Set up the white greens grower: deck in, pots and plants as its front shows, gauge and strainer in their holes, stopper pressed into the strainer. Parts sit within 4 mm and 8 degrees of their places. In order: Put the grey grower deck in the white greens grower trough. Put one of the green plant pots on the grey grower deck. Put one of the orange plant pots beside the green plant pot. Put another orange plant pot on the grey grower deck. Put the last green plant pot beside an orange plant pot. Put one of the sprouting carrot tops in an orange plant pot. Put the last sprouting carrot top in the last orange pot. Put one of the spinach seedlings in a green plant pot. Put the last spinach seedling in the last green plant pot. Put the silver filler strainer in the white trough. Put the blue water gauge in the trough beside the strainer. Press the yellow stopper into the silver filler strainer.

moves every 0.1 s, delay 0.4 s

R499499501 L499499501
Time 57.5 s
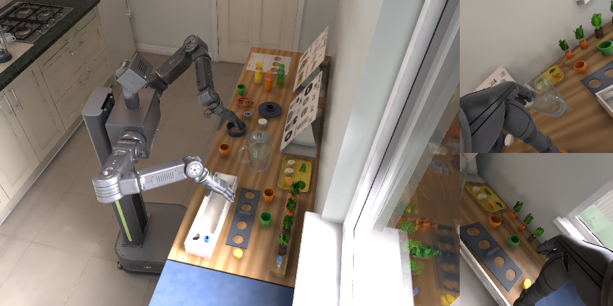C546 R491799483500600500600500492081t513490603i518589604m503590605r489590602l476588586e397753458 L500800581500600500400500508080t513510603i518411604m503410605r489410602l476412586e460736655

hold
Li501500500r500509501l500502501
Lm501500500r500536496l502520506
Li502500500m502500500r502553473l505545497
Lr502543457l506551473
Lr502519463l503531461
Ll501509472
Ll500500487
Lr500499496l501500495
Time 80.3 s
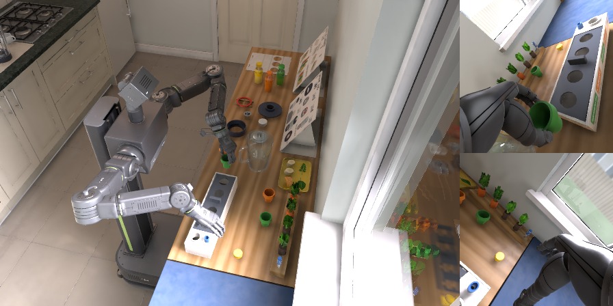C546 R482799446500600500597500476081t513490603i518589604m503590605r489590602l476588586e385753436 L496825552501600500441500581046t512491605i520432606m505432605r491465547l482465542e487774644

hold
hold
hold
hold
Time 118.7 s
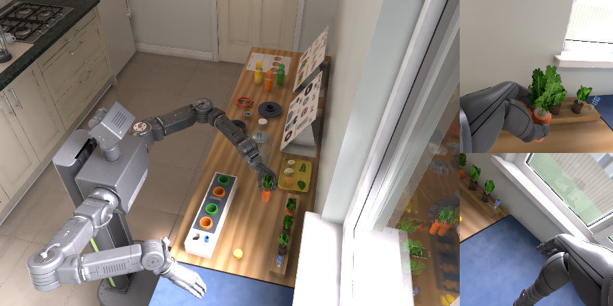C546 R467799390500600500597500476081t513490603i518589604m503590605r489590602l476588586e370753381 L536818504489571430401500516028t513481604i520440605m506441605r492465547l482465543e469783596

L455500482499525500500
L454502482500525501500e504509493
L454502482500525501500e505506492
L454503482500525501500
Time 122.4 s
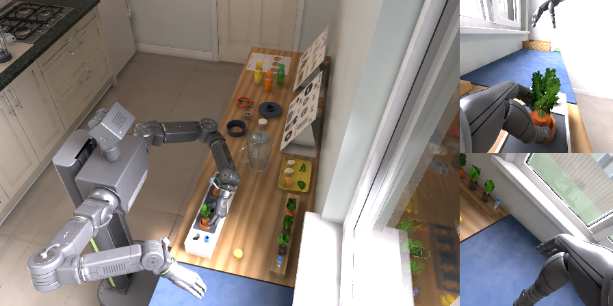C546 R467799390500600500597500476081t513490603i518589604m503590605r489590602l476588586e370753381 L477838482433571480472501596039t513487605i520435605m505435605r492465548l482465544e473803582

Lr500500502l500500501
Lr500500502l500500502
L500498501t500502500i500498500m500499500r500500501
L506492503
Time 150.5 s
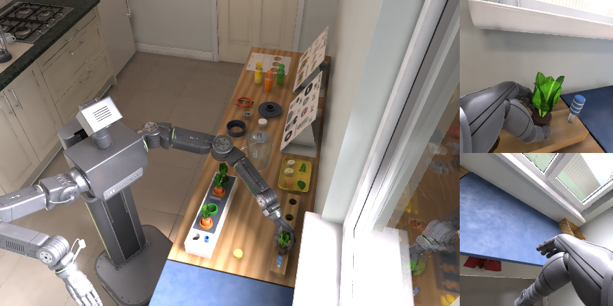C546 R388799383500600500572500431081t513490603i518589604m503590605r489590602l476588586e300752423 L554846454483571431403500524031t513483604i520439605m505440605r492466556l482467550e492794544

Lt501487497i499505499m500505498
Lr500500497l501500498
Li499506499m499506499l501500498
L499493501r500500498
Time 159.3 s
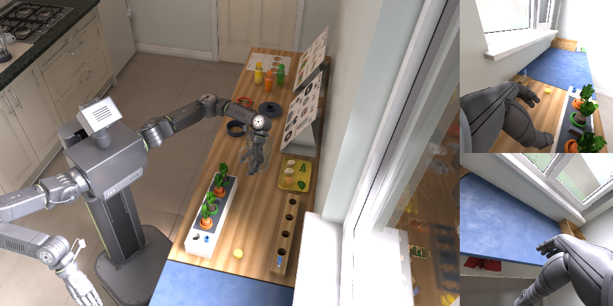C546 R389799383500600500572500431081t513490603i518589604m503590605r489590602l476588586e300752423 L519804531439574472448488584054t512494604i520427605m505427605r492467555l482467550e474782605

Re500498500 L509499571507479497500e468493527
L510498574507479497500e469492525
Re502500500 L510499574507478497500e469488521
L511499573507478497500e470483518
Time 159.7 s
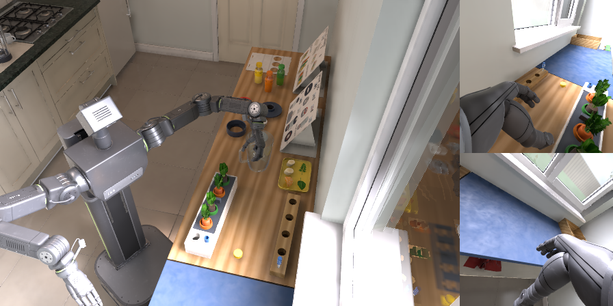C546 R389799383500600500572500431081t513490603i518589604m503590605r489590602l476588586e300752423 L522804549446577465432485572054t512494604i520427605m505427605r492467555l482467550e466786613

L511499573507478497500e473476515
L510498573507479497500e475471512
L510498573507479497500e478468508
L510498573507478497500e481468505
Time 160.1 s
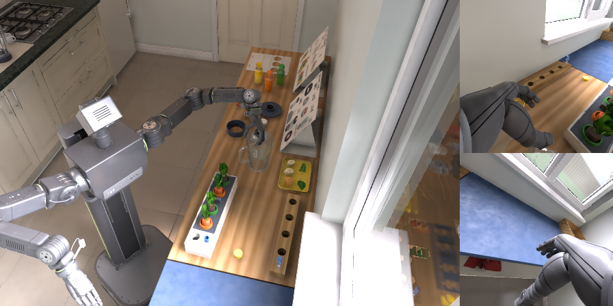C546 R389799383500600500572500431081t513490603i518589604m503590605r489590602l476588586e300752423 L526804573458581459416483552054t512494604i520427605m505427605r492467555l482467550e455782621

L509502572508478497500e484475503
L507506572508478496500
L504512572508478496500
L501519571507478497500
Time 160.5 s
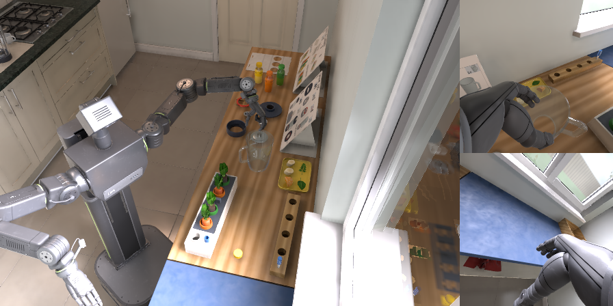C546 R389799383500600500572500431081t513490603i518589604m503590605r489590602l476588586e300752423 L530804596471585456406482529054t512494604i520427605m505427605r492467555l482467550e448773624

L497526569507477497500
L494531566507477497500
L491536563507477497500
L489540560507478497500
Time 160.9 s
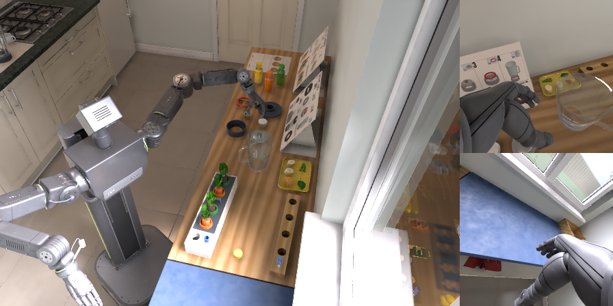C546 R389799383500600500572500431081t513490603i518589604m503590605r489590602l476588586e300752423 L533807620485589458401484503054t512494604i520427605m505427605r492467555l482467550e444770625

L488543559507478497500
L488544558507478497500
L488545558507478497500
L488545557507478497500
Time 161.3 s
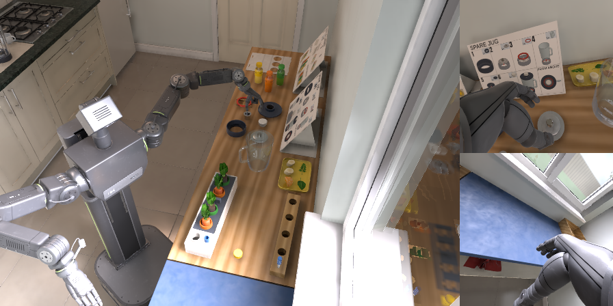C546 R388799383500600500572500431081t513490603i518589604m503590605r489590602l476588586e300752423 L531818641498593462403488477054t512494604i520427605m505427605r492467555l482467550e440772627

L488543555507479498500
L489541551507480498500
L491534542506484498500
L493526532505487499500
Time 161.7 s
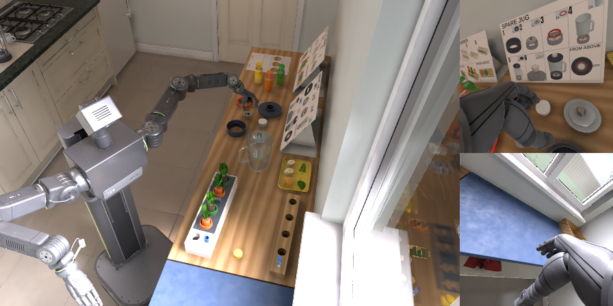C546 R388799383500600500572500431081t513490603i518589604m503590605r489590602l476588586e300752423 L527832660509595470412494453054t512494604i520427605m505427605r492467555l482467550e438777628

L496516519
L498508508502496500500
hold
hold
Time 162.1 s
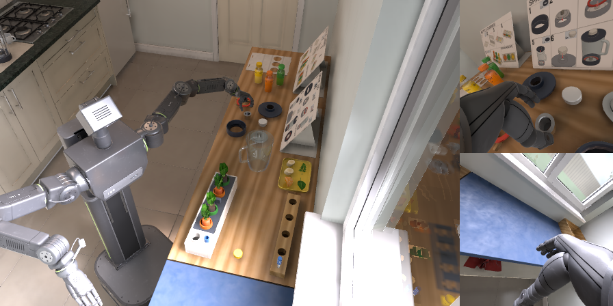C546 R389799383500600500572500431081t513490603i518589604m503590605r489590602l476588586e300752423 L524843676517596478423499437054t512494604i520427605m505427605r492467555l482467550e441784628

hold
hold
hold
L500500499
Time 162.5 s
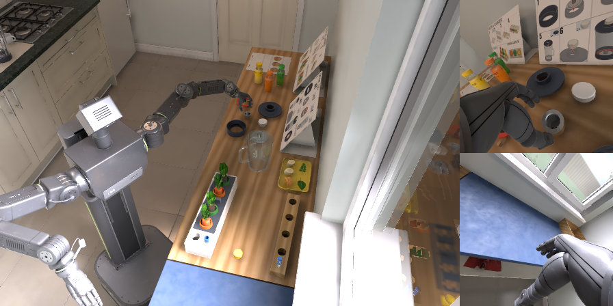C546 R388799383500600500572500431081t513490603i518589604m503590605r489590602l476588586e300752423 L524845678517597480425500434054t512494604i520427605m505427605r492467555l482467550e442785627

hold
L500500499
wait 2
L501508497t500496500i500502500m500501500
L503516495t500491500i500504500m500503500r500500499
L505523493t500497500i500501500m500501500r500499500
L505523494t500498500i500502500m500502500
L503517495t500496500i500505500m500505500r500500501
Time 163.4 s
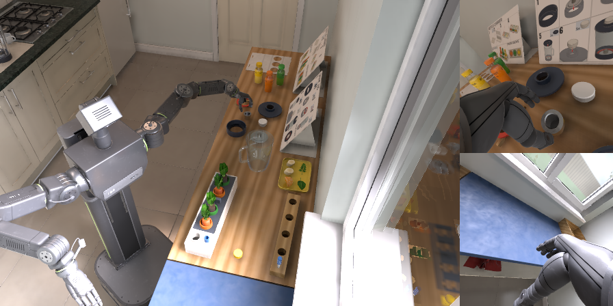C546 R388799383500600500572500431081t513490603i518589604m503590605r489590602l476588586e300752423 L524846678517597480425500434054t512494604i520427605m505427605r492467555l482467550e442786627

L501510497t500496500
Lt500496500i500505500m500505500
Lt500501500i500499500m500502500
L499501500t500496500i500502500r500500499
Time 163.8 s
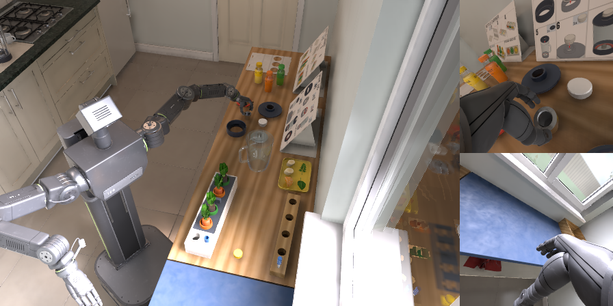C546 R389799383500600500572500431081t513490603i518589604m503590605r489590602l476588586e300752423 L526853676517596480425500434046t512489604i520430605m505429605r492466555l482467550e444790626

Lt501490499i499504500m500504499r500500498l501500498
Lt501486498i499507500m500506499r500500497
Li499506499
Lt501486498i500508499m500508499r500500498l500500498
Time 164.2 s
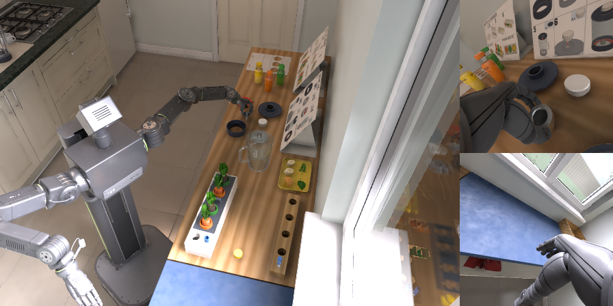C546 R388799383500600500572500431081t513490603i518589604m503590605r489590602l476588586e300752423 L526855676517597480425500434041t512487604i520433605m505433605r492466556l482467550e444791626

L500500500r500500498
L500493500500502500500t500486497r500500498l500500498
L500482499500504500500i499507499m500507498r500500498l500500498
L499467497500507500500
L497453493500510499500r500500498l500499498
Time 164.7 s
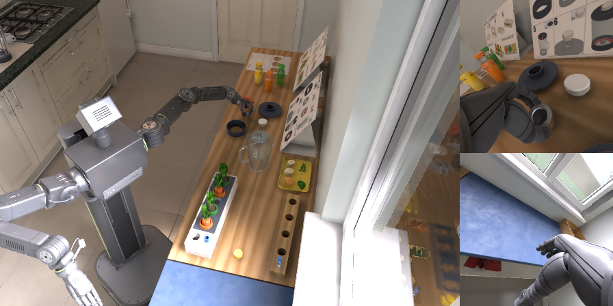C546 R388799383500600500572500431081t513490603i518589604m503590605r489590602l476588586e300752423 L526855676517597480425500434038t513485605i520435605m505434605r492466552l482467547e445791626

L493448481500515499500
L489450464500520499500
L485458449500524500500r500499499l500499499
L483465440500526500500e461474508
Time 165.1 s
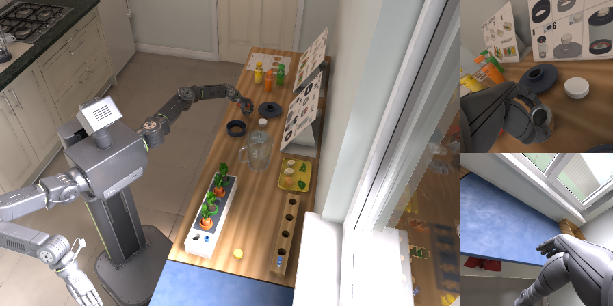C546 R389799383500600500572500431081t513490603i518589604m503590605r489590602l476588586e300752423 L526849675516597480422500438038t512485604i520435605m505434605r492467550l482466545e443787627

L482470436500526500500e463478505
L481472435499527500500e467483503
L481473435499527500500t501486498r500499499
L481474436499527500500
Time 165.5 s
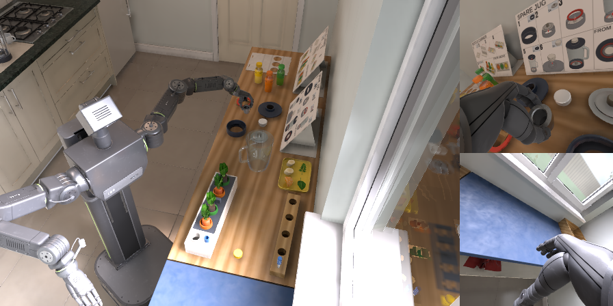C546 R388799383500600500572500431081t513490603i518589604m503590605r489590602l476588586e300752423 L523834664512597477410500456038t512485604i520435605m505434605r492466548l482465543e431778630

L482475437499527500500
L482475437499527500500
L482475436499527500500
L482475436499527500500
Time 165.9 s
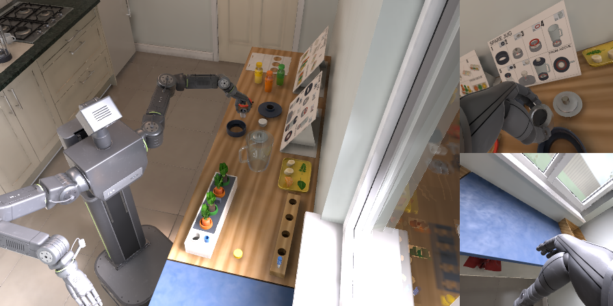C546 R388799383500600500572500431081t513490603i518589604m503590605r489590602l476588586e300752423 L517825643505597476401501484038t512486604i520435605m505434605r492465548l482465543e421772631

L482475436499527501500
L482475435499527501500
L483476433499527501500
L484478431499527500500e511495499
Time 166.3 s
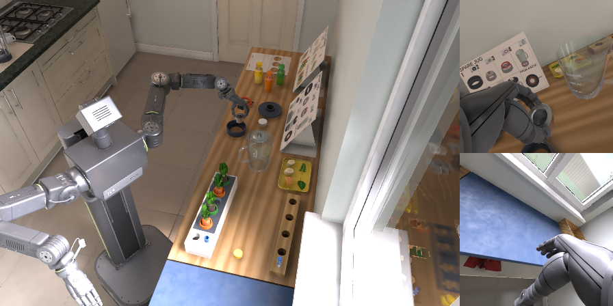C546 R388799383500600500572500431081t513490603i518589604m503590605r489590602l476588586e300752423 L512817623497597476401501513038t512486604i520435605m505434605r492465547l482465543e416771631

L485481429499527500500
L487484427499526500500
L489487426499526501500
L491490425499525501500
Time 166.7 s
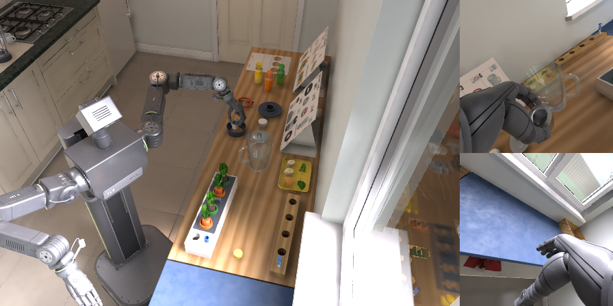C546 R388799383500600500572500431081t513490603i518589604m503590605r489590602l476588586e300752423 L506809602490597478409500542038t512486604i520435605m505434605r492465547l482465543e418769630

L492493424499525501500
L494497424499525501500
L496500424499525500500
L497501423499524500500
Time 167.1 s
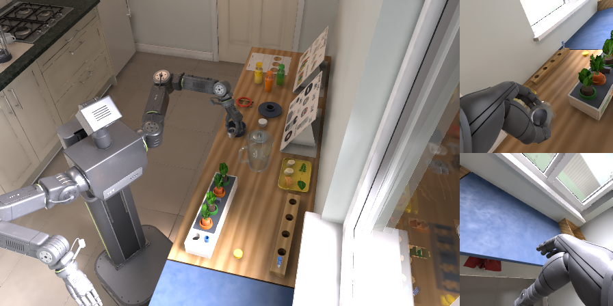C546 R388799383500600500572500431081t513490603i518589604m503590605r489590602l476588586e300752423 L502804579484597482425500566038t512486604i520435605m505434605r492465547l482465543e427768629

L497502423499524500500
L497502423499524500500
L497503424499525500500t502485497r499499499
L497503424499525500500
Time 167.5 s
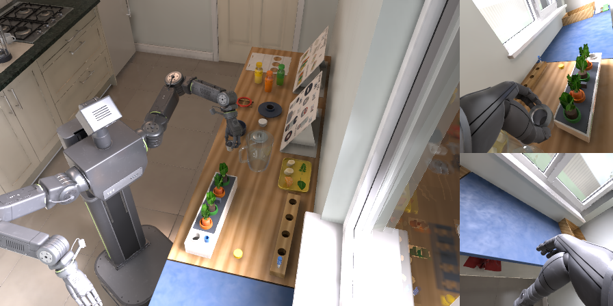C546 R388799383500600500572500431081t513490603i518589604m503590605r489590602l476588586e300752423 L501803554479597488446499584038t512486604i520435605m505434605r492465547l482465543e445770625

L497503424499524500500
L497502424499524500500
L497502424499524500500e551528424
L497502424499524500500e542515422
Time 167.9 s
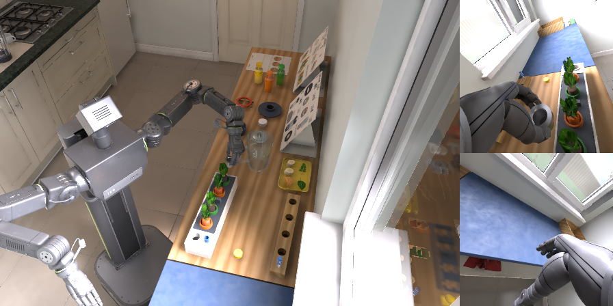C546 R389799383500600500572500431081t513490603i518589604m503590605r489590602l476588586e300752423 L501804530476597494472499596038t513485604i520435605m505434605r491464547l482465543e467777612

L496502424499524500500e534502420
L495502425500524499500e526491420
L491506427500524499500e519485421
Re501498500 L485510430500525499500e511482423
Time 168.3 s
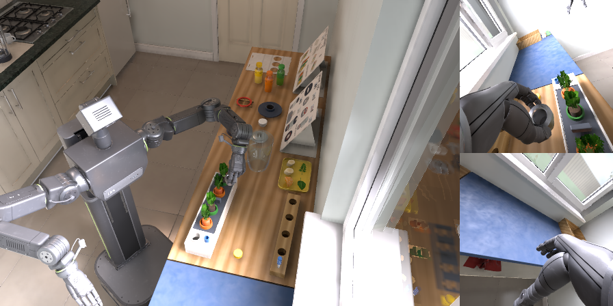C546 R389799383500600500572500431081t513490603i518589604m503590605r489590602l476588586e300752423 L501805502474597501502499600038t513485604i520435605m505434605r491464547l482465543e485787588

Re501498500 L475518438499525499500e504482433
Re501502499 L463527450499524499500e500485446
L453534466499522499500e498492464
L445540482499519499500e499502478
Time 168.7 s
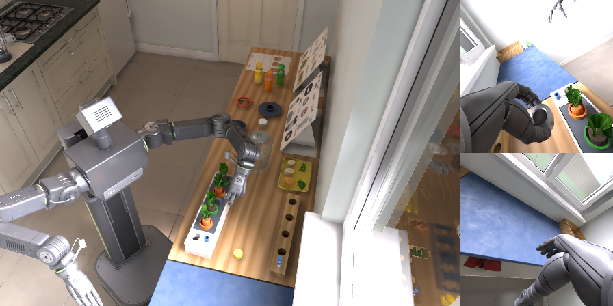C546 R389799383500600500572500431081t513490603i518589604m503590605r489590602l476588586e300752423 L499806481475596508526499596038t513485604i520435605m505434605r491464547l482465543e493783562

L442542495499517500500e500511489
L442542502500515500500t500486498e500514493
L449538504500513501500
L458530504500510501500
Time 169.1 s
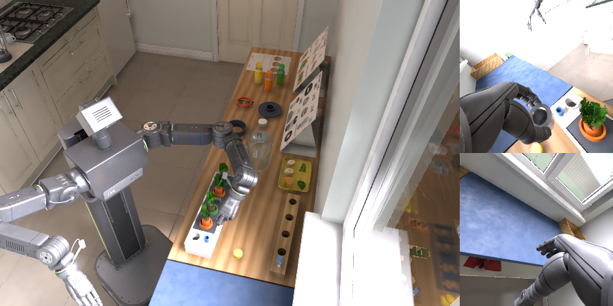C546 R388799382500600500572500431081t513490603i518589604m503590605r489590602l476588586e300752423 L488815464478597514551499586038t513485604i520435605m505434605r491464547l482465543e493780548

L471520503
hold
L494504503500501500500
hold
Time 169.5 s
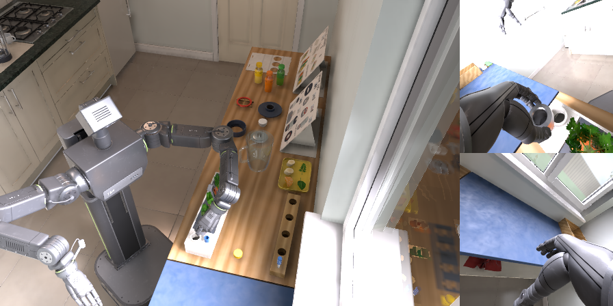C546 R388799383500600500572500431081t513490603i518589604m503590605r489590602l476588586e300752423 L470828464481597518565498576038t513486605i520435605m505435605r491464547l482465543e493784546

L500500502
hold
hold
hold
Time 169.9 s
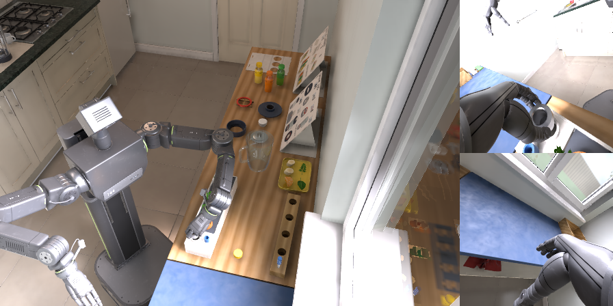C546 R388799383500600500572500431081t513490603i518589604m503590605r489590602l476588586e300752423 L464832464482597518568499573038t513486605i520435605m505435605r491464547l482465543e493785545

L500499502
L500499503
hold
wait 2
L501505501498500500500
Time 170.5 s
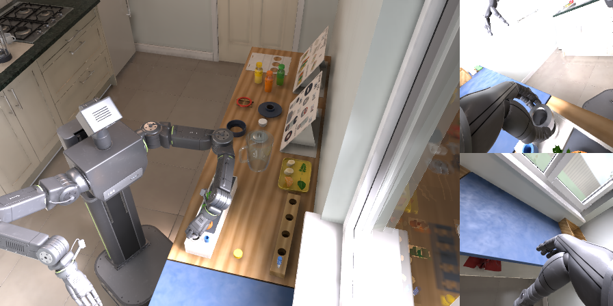C546 R388799383500600500572500431081t513490603i518589604m503590605r489590602l476588586e300752423 L465832464482597519568499573038t513486605i520435605m505435605r491464547l482465543e493785545

L502511501498500499500
L502515501498500499500
L501516501
L500515501
L499512501t500489498i499505499m500505499
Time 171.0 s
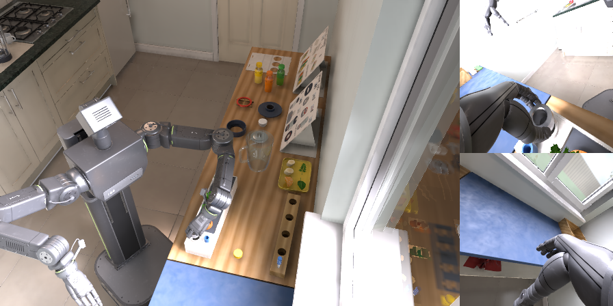C546 R388799383500600500572500431081t513490603i518589604m503590605r489590602l476588586e300752423 L465833464482597518568499573038t513486605i520435605m505435605r491464547l482465543e493786546

L499509501t500496500i500502500m500502500
Lt500501500i500499500m500499500
L500503501t500501500i500499500m500499500
Lt500501500i500498500m500498500
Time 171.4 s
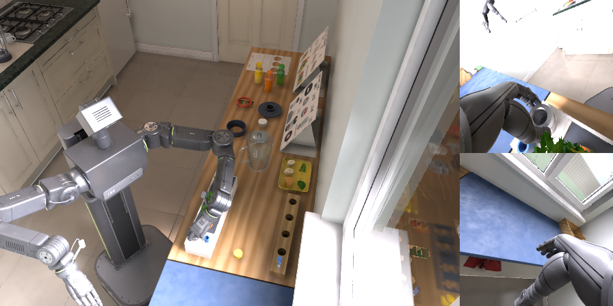C546 R388799383500600500572500431081t513490603i518589604m503590605r489590602l476588586e300752423 L465838464483597517568500573038t513486605i520435605m505434605r491464547l482465543e492789546

L500500501t500502500i500497500m500498500
Lt500506500i500495500m500495500r500501501l500500501
Ll500500502
Lm500498500r500500504l500501503
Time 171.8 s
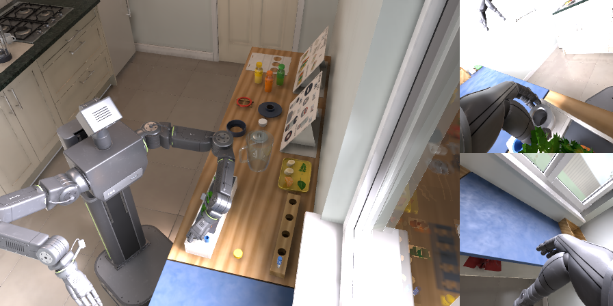C546 R388799383500600500572500431081t513490603i518589604m503590605r489590602l476588586e300752423 L465840464483597517568500573042t513488605i520433605m505433605r491464547l482465543e492790546

L501493500t500501500r500501503l501502505
L504483498r500501506
L512476495499495501500t500495500i499506500m500506500r500501505l501501504
L523476493498488503500t500489500i499511500m500511500e501491505
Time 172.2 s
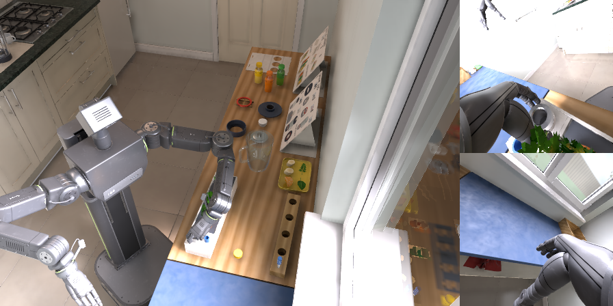C546 R388799383500600500572500431081t513490603i518589604m503590605r489590602l476588586e300752423 L465840464483597517568500573051t513493605i520429605m505428605r491465548l481465544e492790546

L531482492498482504500t500497500i500502500m500501500e501494509
L536489493497478505500t500492499i500504500m500504499r500500499l500500499e501498512
L535496494497476506500t500498500i500503500m500504500r500500501l500501500e501501513
L535499494497475506500t500496500m500505500
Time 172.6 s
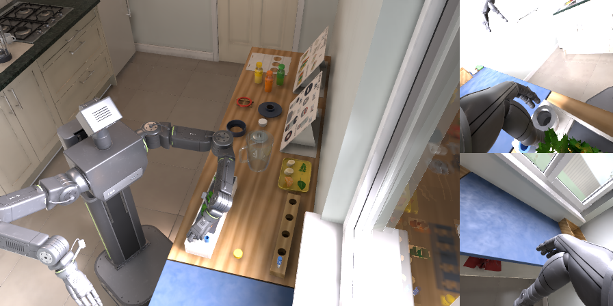C546 R388799383500600500572500431081t513490603i518589604m503590605r489590602l476588586e300752423 L467835463482597516566500575046t513491605i520432605m505432605r491466554l482467549e493788546

L533501494498475506500t500496500i500503500m500502500r500500501l501500500
L532501494498475505500t500499500i500501500
L531501495497475505500
L530500495497475505500t500501500
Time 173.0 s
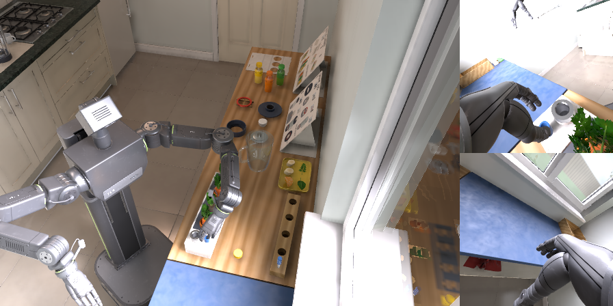C546 R388799383500600500572500431081t513490603i518589604m503590605r489590602l476588586e300752423 L478832460473596507546506589033t513484605i520438605m505438605r491466555l482467550e493787550

L530500496497475505500
L529500495497475505500
L528500496497475506500e501497506
L527500496497476506500
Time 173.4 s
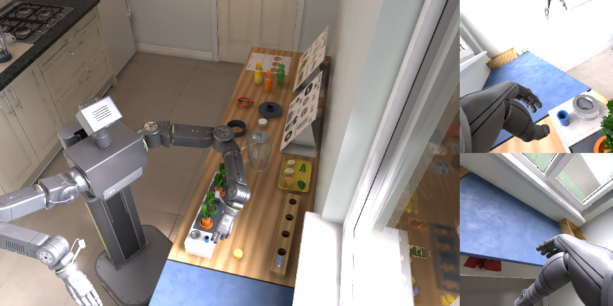C546 R388799383500600500572500431081t513490603i518589604m503590605r489590602l476588586e300752423 L489832457466594497519510598030t513482605i520440605m505439605r491466556l482467550e493788554

L527500496497476505500
L527500496497475505500
L527500496497475505500
L526500496497475506500
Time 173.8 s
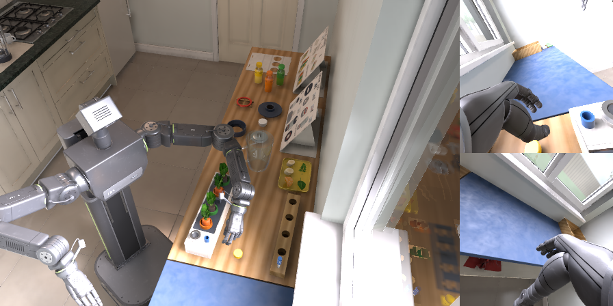C546 R388799383500600500572500431081t513490603i518589604m503590605r489590602l476588586e300753423 L498832455463592484490513599030t513482605i520440605m505439605r491466556l482467550e493788557

L526499495497475505500
L526500495497475505500
L526500495497475505500e500485493
L526500495497475505500e500482490
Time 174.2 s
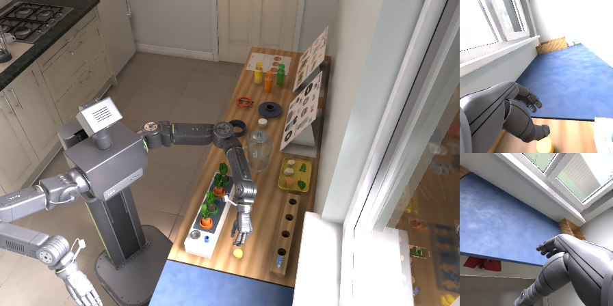C546 R388799383500600500572500431081t513490603i518589604m503590605r489590602l476588586e300753423 L507832453464588471463515592030t513482605i520440605m505439605r491466556l482467550e493786558

L527499495497475506500e499478487
L527500495497475506500e499481484
L527500495497475506500
L527499494497475505500
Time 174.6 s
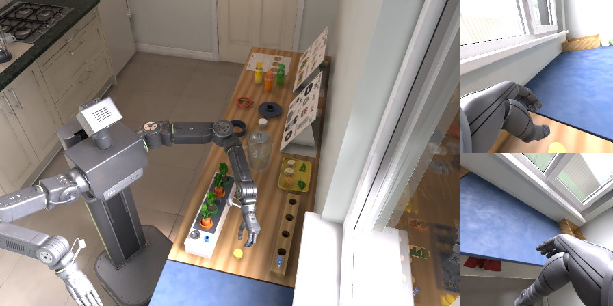C546 R388799383500600500572500431081t513490603i518589604m503590605r489590602l476588586e300752423 L516833451468585459438514577030t513482605i520440605m505439605r491466556l482467550e493782557

L528499494497475505500
L529500494497475505500
L531500494497475506500
L531500494497474506500
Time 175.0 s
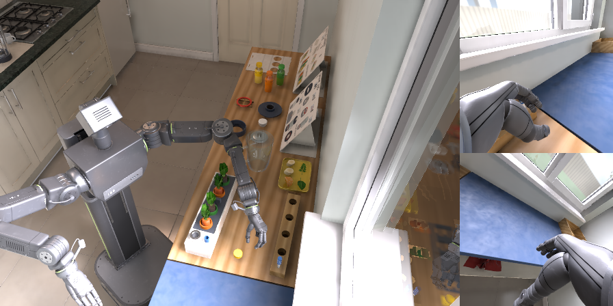C546 R388799383500600500572500431081t513490603i518589604m503590605r489590602l476588586e300752423 L525833449475582448418511557030t513482605i520440605m505439605r491466556l482467550e493777552

L531500493497475506500
L531500493497476505500
L528500494498478505500
L523500495499482504500e495503474
